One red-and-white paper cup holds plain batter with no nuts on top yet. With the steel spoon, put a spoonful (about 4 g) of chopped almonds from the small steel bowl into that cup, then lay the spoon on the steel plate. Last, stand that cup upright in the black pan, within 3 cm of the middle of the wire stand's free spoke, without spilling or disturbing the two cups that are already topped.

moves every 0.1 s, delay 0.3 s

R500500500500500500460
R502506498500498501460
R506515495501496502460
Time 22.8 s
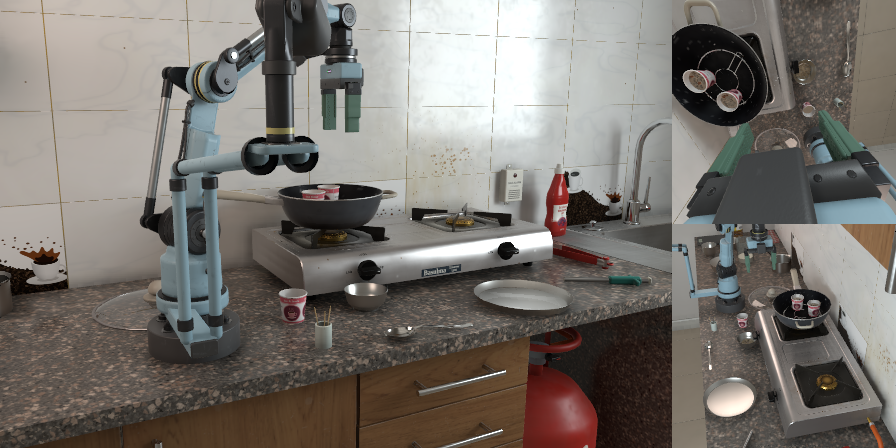C512 R503519571500600500544500410094

R512528490502493503500
R517539486503490504500
R519545484503489505460
R520547483503488505463
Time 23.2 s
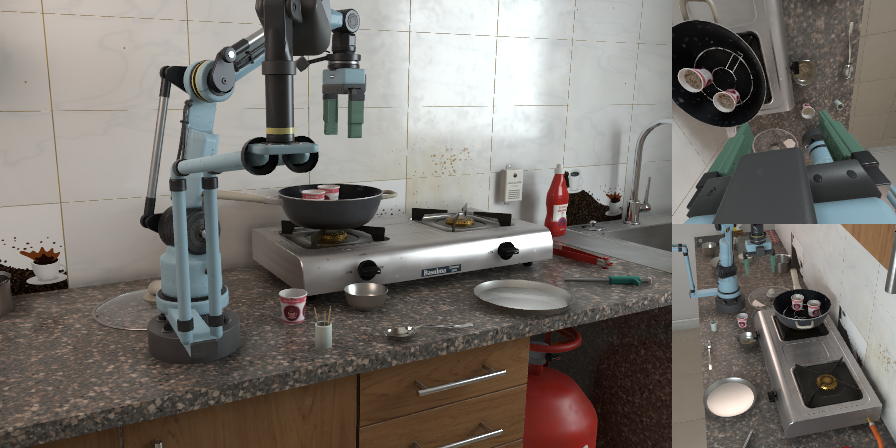C512 R504523569498600501547502412087

R520548483503488506500
R519548483502488506500
R518548483502489506500
R518548483502489505500
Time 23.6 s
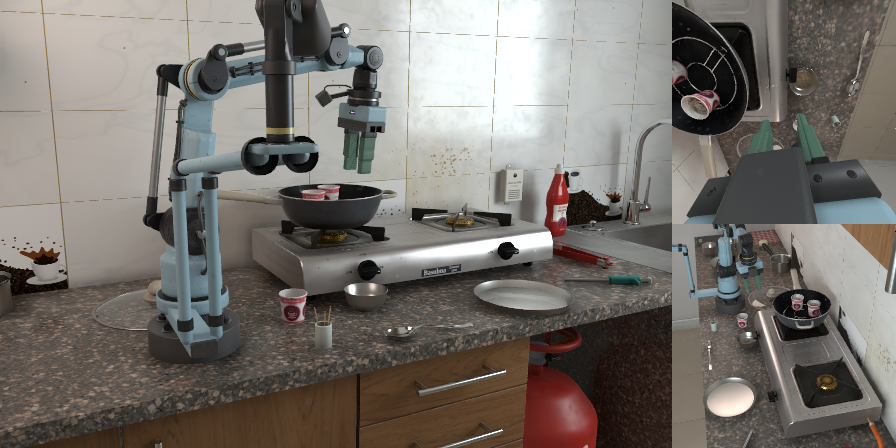C512 R512542563491599505561509421029

R518549484502489505500
R516549484501489505500
R515550485500490505500
R513550486500490505500
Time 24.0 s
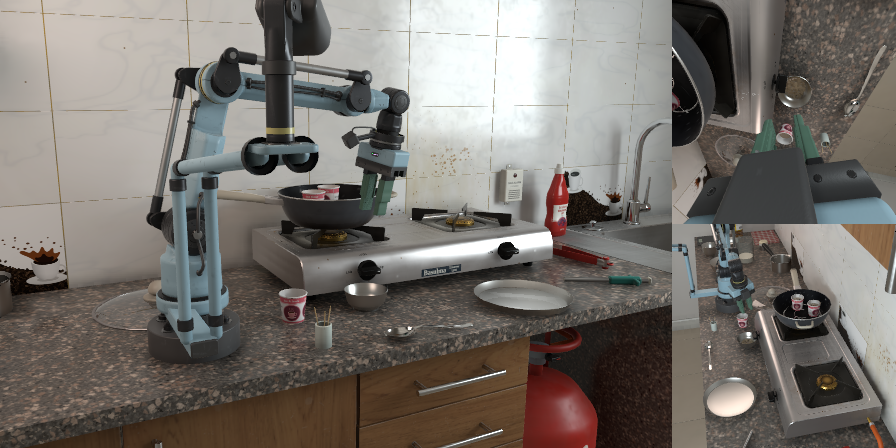C512 R520562556482598506571517432028

R510548487500492505500
R506541490500494503500
R503533494500496502500
R500524497
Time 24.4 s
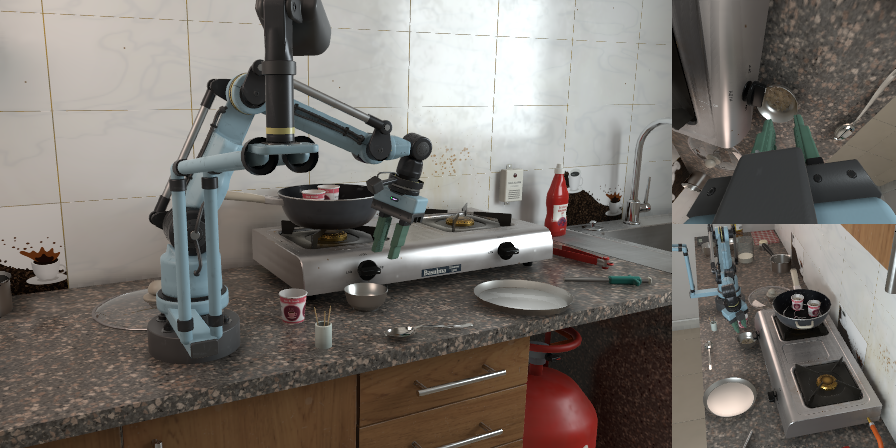C512 R525583550474596503579524443028

R499515499500499500500
hold
R500501500
hold
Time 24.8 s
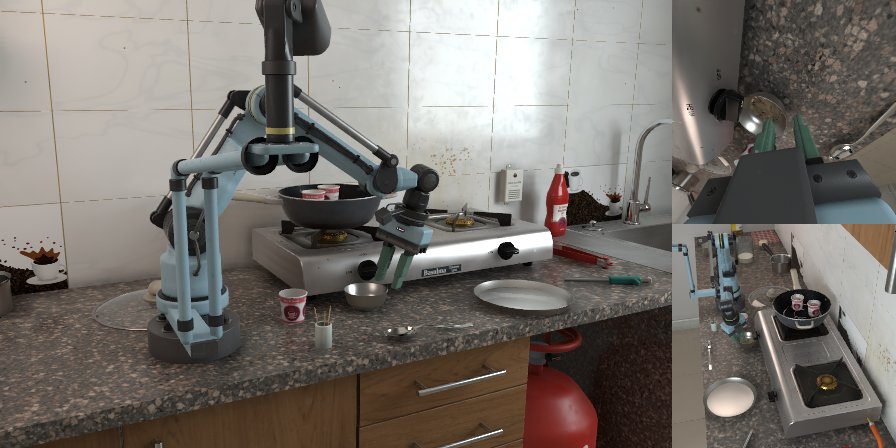C512 R526595548471596502581526447028

hold
R498506501500500500496
R496512501
R495515501
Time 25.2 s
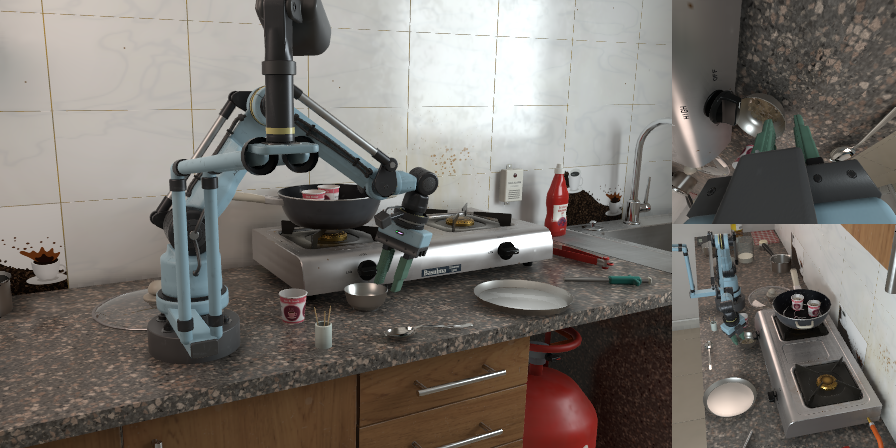C512 R526596548471596502581526447028

R495514501
R496512501
R497509501
hold
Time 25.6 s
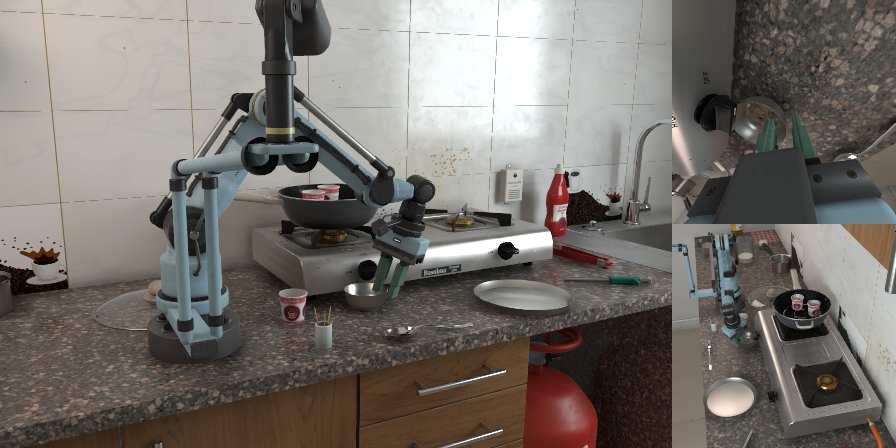C512 R525601548471596502581526447024

hold
hold
R500500500500500500476
hold
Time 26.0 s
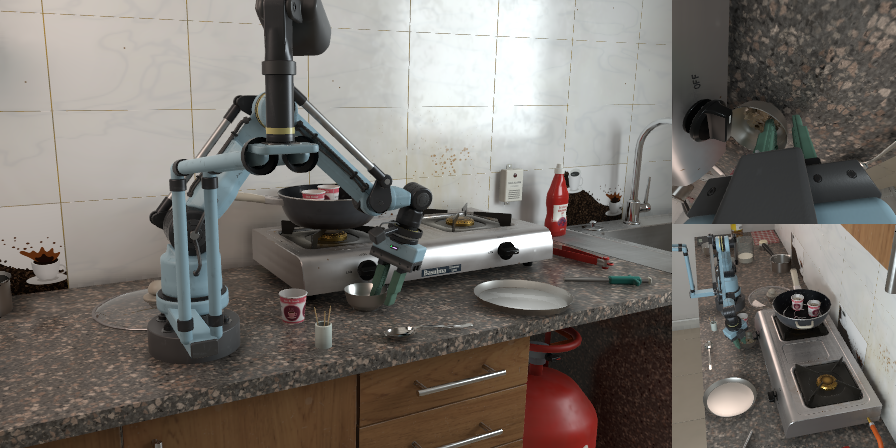C512 R523604548471596502581526447024

hold
hold
hold
hold
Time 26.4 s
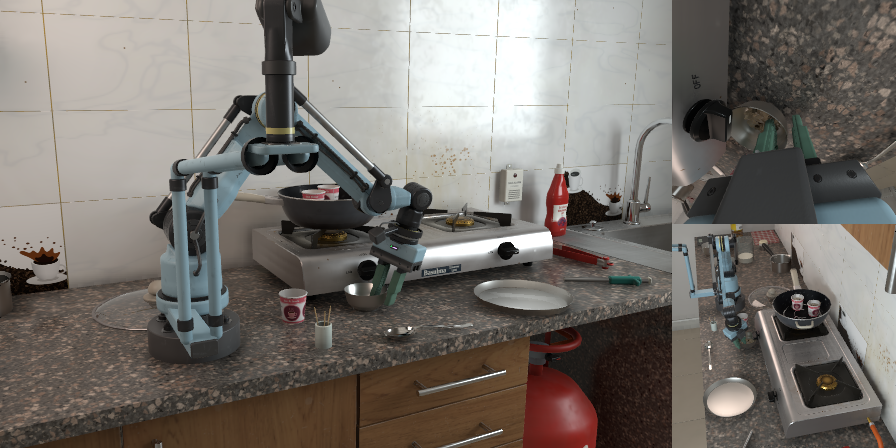C512 R523604548471596502581526447017

hold
hold
hold
R503498493502500500500
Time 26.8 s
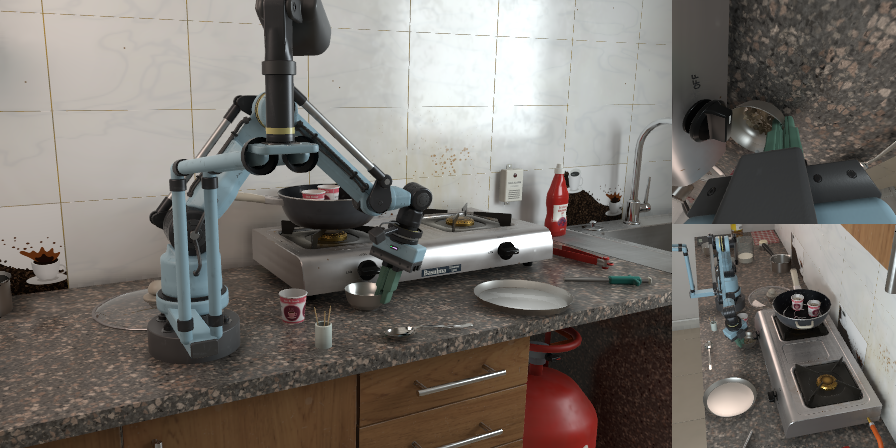C512 R523604548471596502581526447005

R507496486504500499500
R510493480510500497500
R509490480517500495500
R507489485525500492500
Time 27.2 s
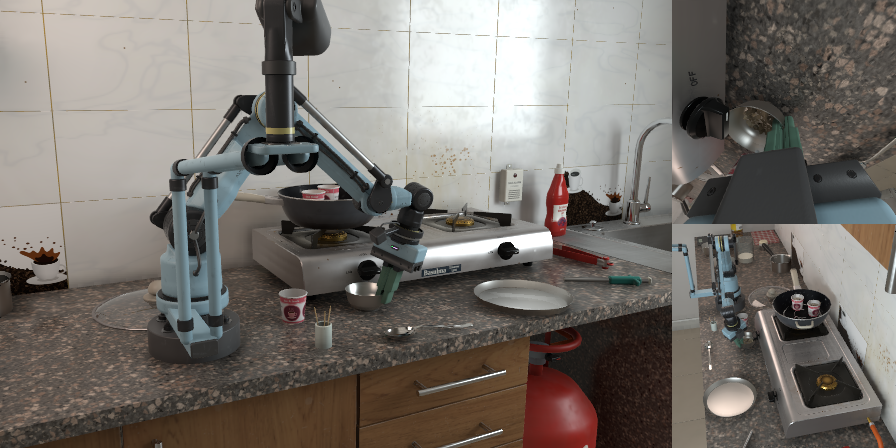C512 R524603546471596504581526448004

R505490491531500490500
R503491496534500488500
R502492499535500488500
R501493501534500489500
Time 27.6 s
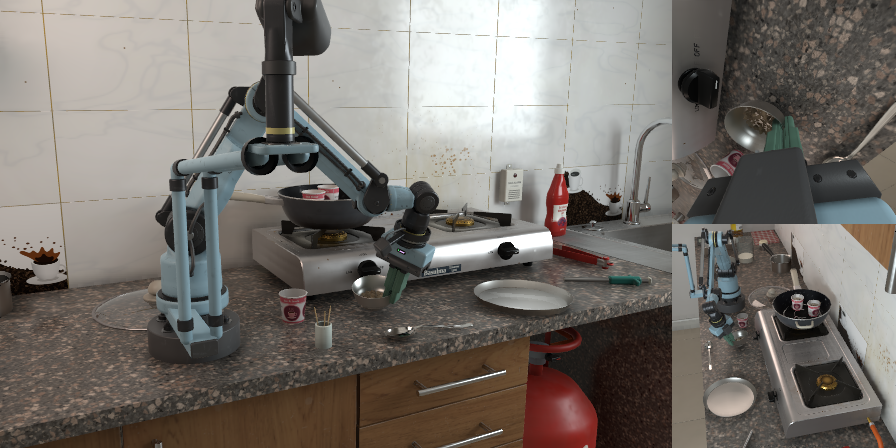C512 R528599540479593530584533456004

R501494502533500490500
R500496502530500490500
R500497502527500491500
R500498502521500493500
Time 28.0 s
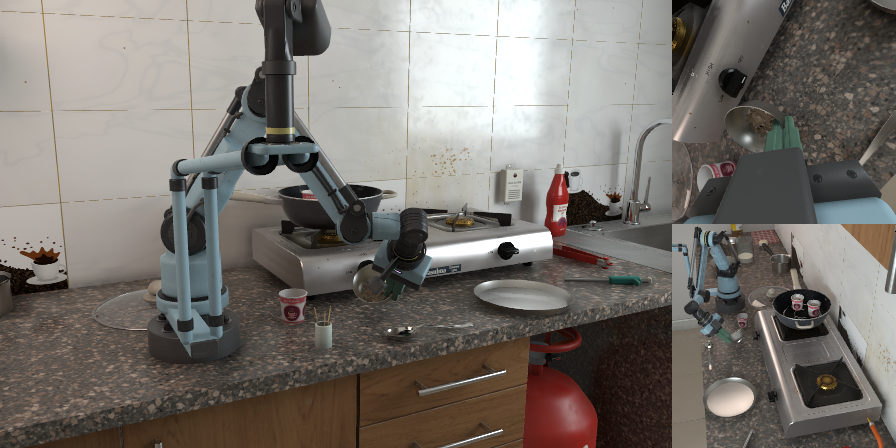C512 R528597539493571571589536473004

R501498502516500495500
R500499501510499497500
R500500500504499499500
R500501500494500502500
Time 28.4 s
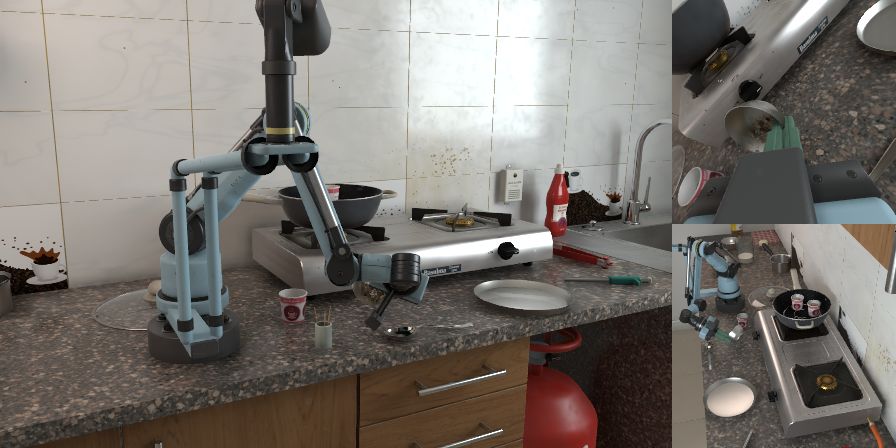C512 R529595540500543590593532484004

R500501499485500505500
R499502499477500508500
R499502498471500510500
R499503498467500511500
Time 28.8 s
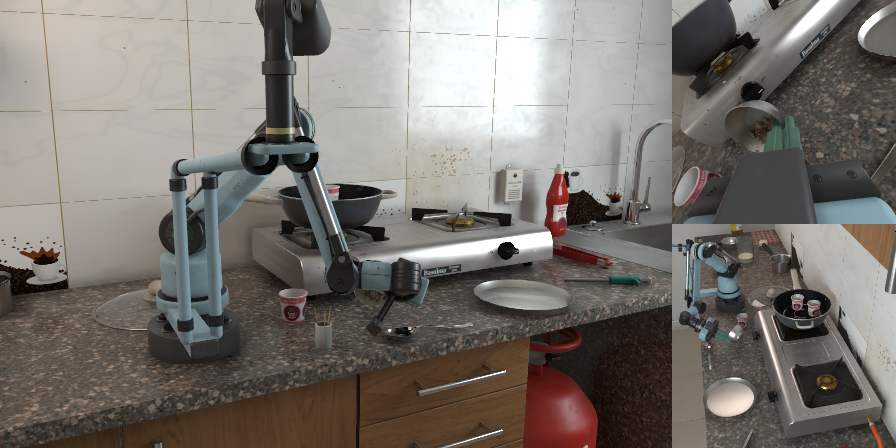C512 R529596540500542591593533485004

R499504498465500511500
R499506500466501511500
R499507501467501510500
R498508503469500510500
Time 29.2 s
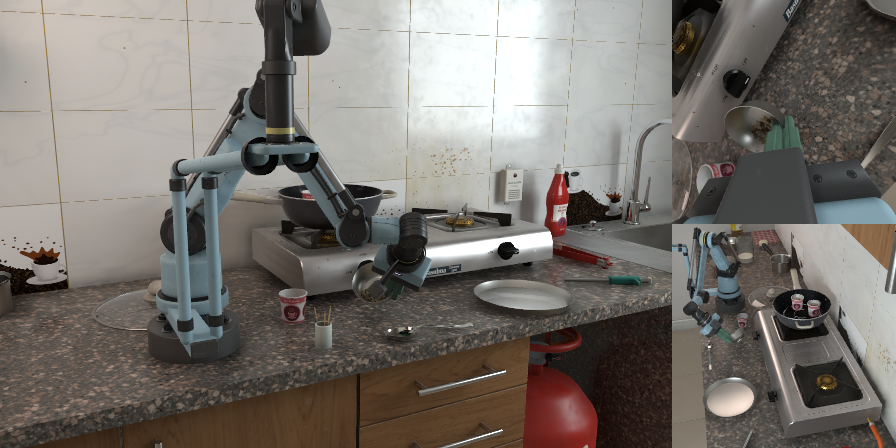C512 R528597539491575566589536471004

R497508505472500509500
R497508507477500508500
R496508508482500506500
R496507508488500504500
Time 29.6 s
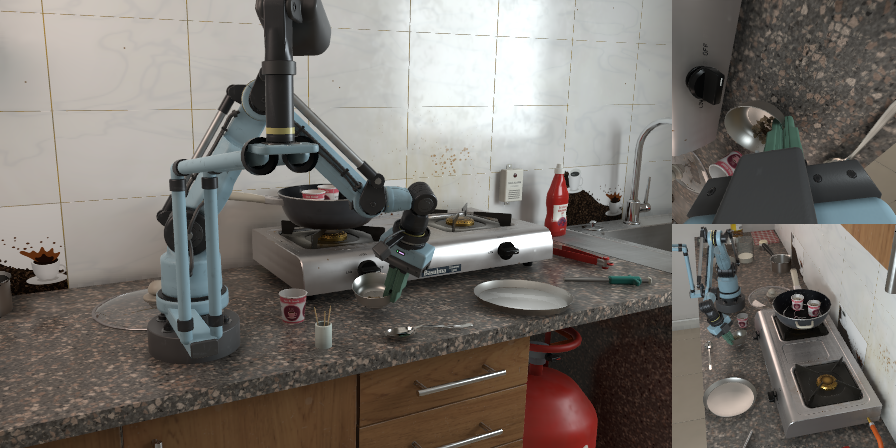C512 R528599540479594526583531455004

R496505508493500502500
R497504506
R498503504499500501519
R499502502
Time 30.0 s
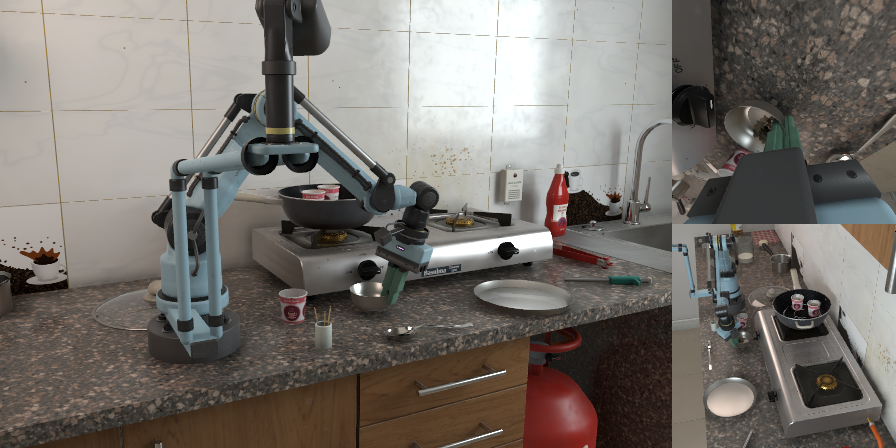C512 R526602543472596504581526448004

hold
hold
hold
hold
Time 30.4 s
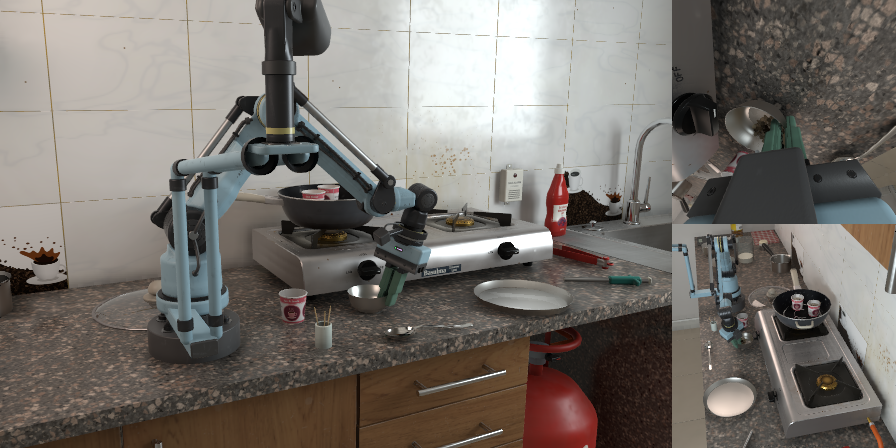C512 R525604545471596502581526447016

hold
hold
R503489499500500500504
R508477497499502499500
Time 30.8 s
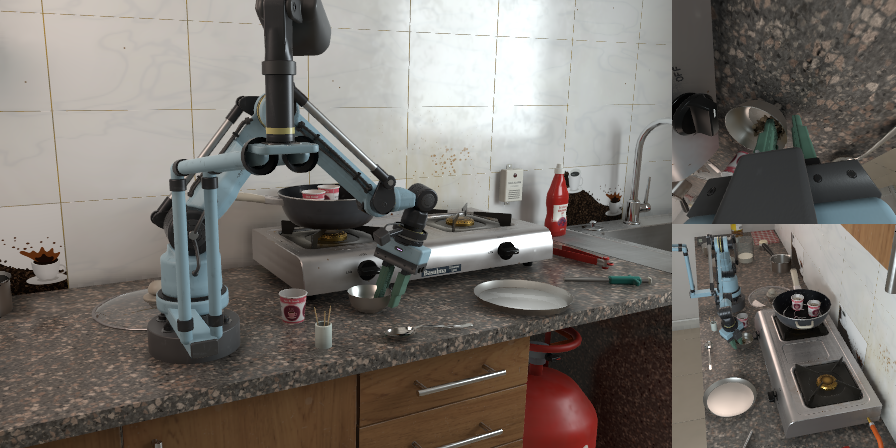C512 R525604545471596502581526447023

R516466489496506499500
R523462481492511499500
R528468469487518499500
R529481461484523500500
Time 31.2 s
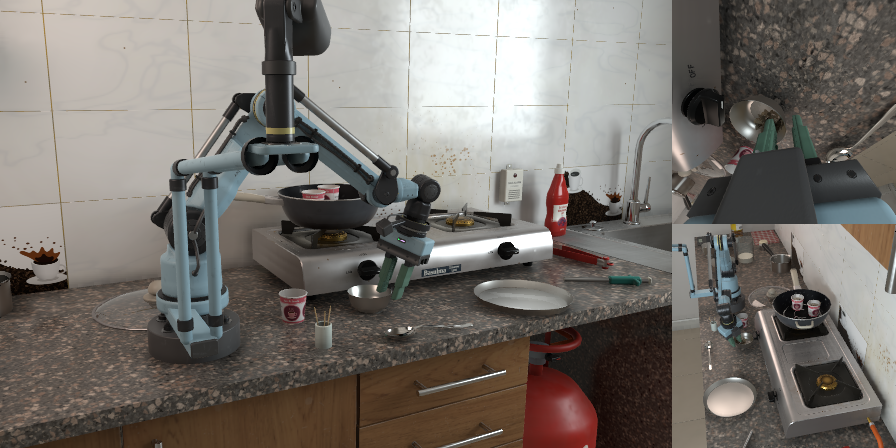C512 R527598544471596502580525445027

R527499457483524501500
R524513459483523502500
R517525470487517502500
R510531481492511502500
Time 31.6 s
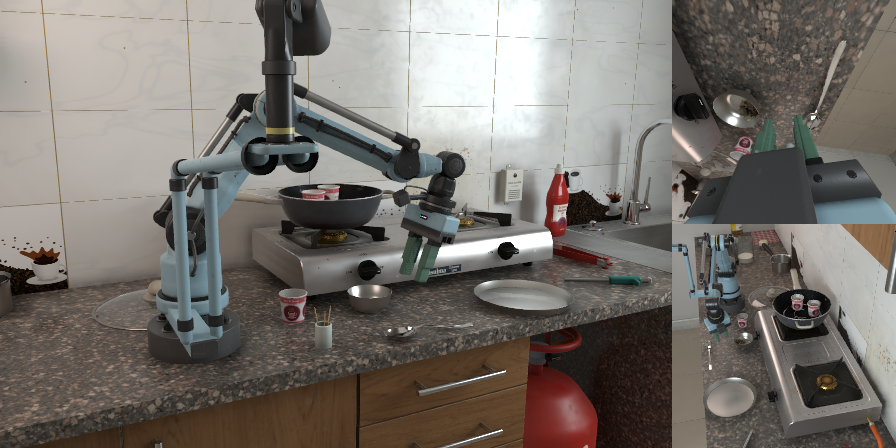C512 R539587531471595492563513423027

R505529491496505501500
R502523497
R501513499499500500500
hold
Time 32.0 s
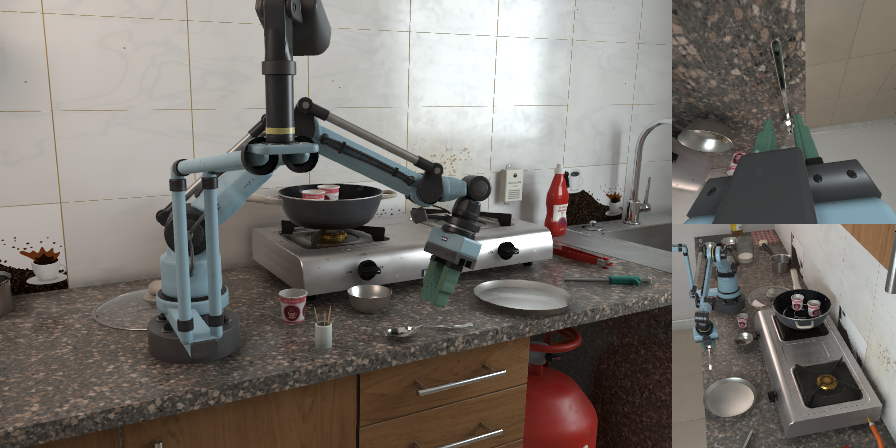C512 R545597520465592484544501410027

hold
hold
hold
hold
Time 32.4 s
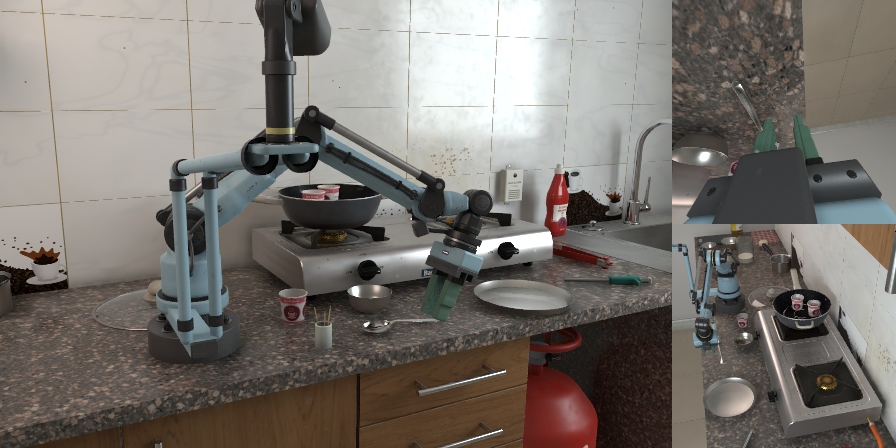C512 R545601519465592483544500410027

R491499507
R481497514
R472496520
R467496523500501500500
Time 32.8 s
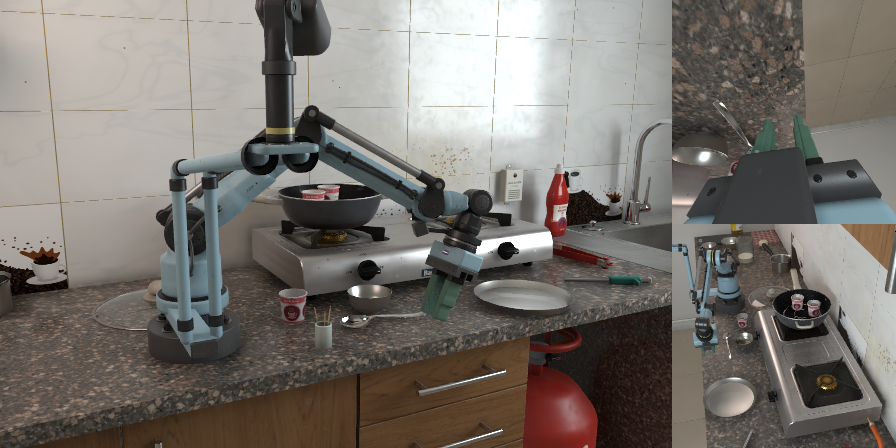C512 R545601519465592483544500410027

R468499523
R474503519
R485511512
R494517505
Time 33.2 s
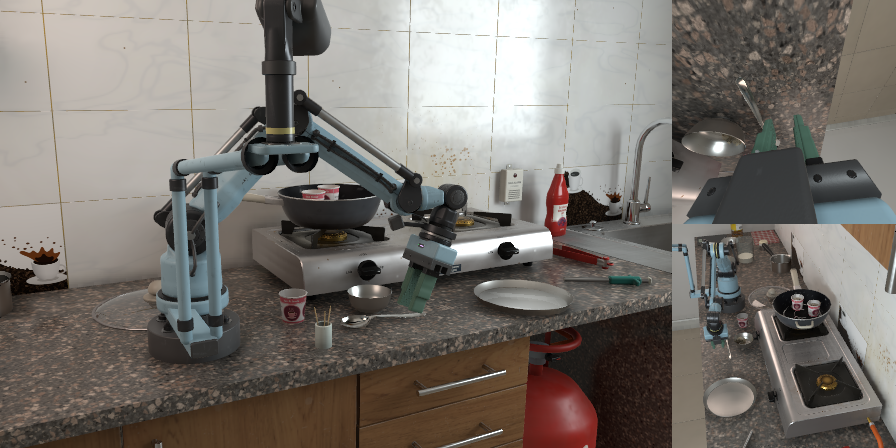C512 R533600528465592483543500410027

R499517500
R500514500
hold
hold
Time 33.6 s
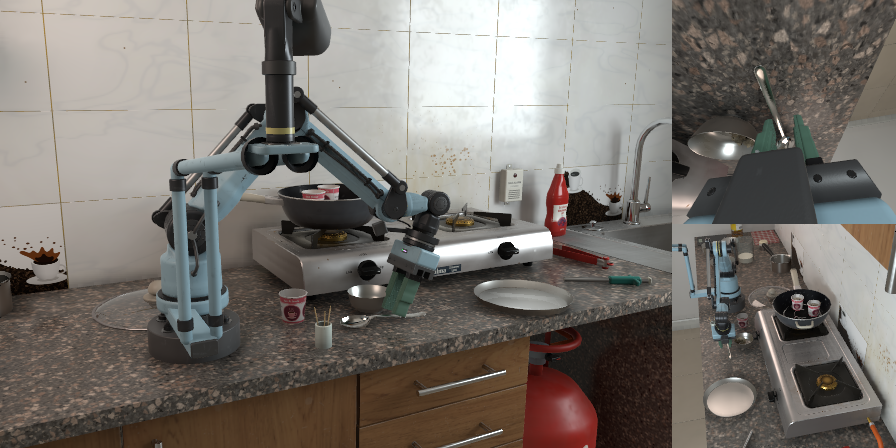C512 R528605532465592483543500410027

R500500500
R500500499500500500472
hold
hold
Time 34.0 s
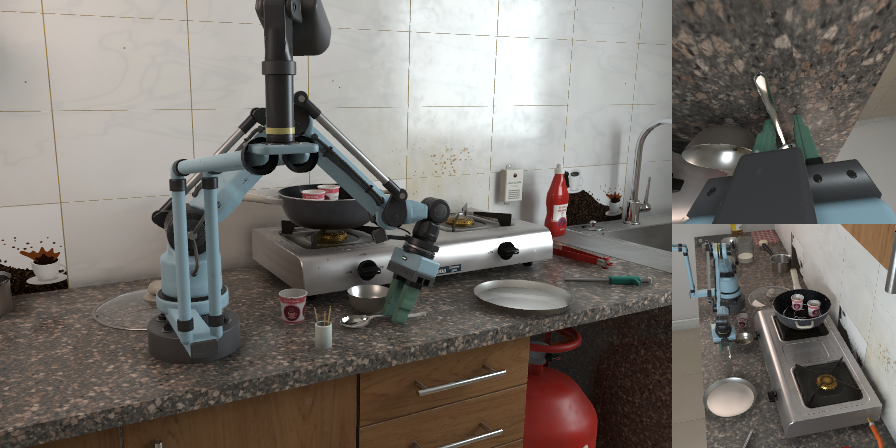C512 R528607532465592483543500410027

hold
hold
hold
hold
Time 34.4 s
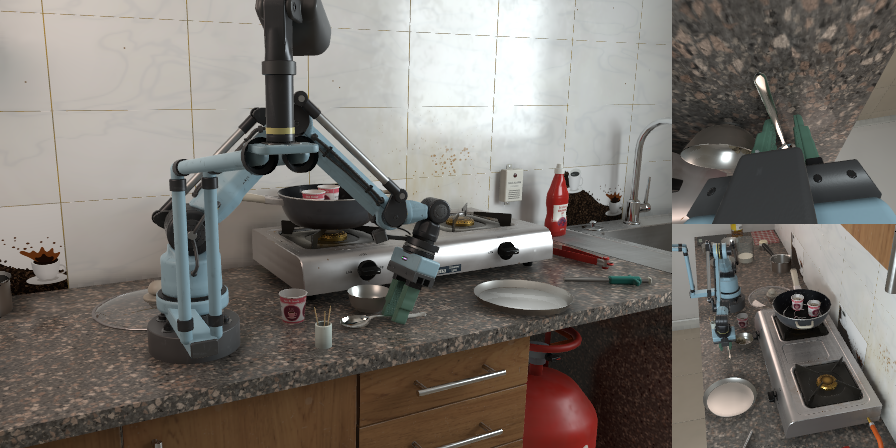C512 R528607531465592483543500410025

hold
hold
hold
R500501500500500500513
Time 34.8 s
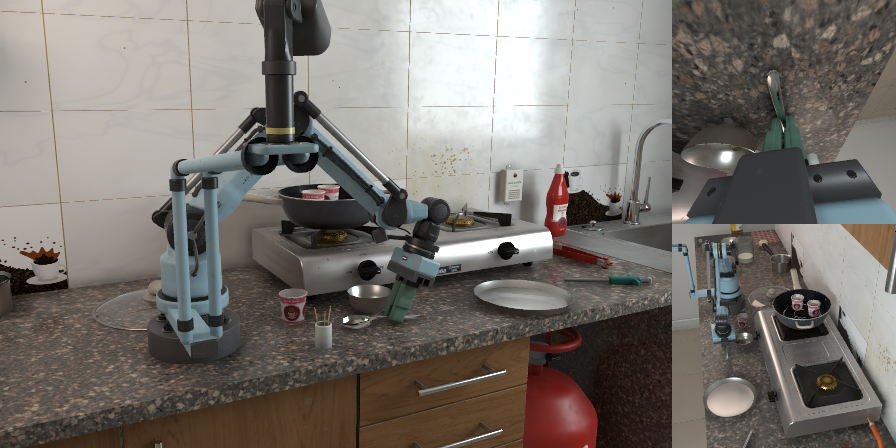C512 R528607531465592483543500410007

hold
hold
hold
hold
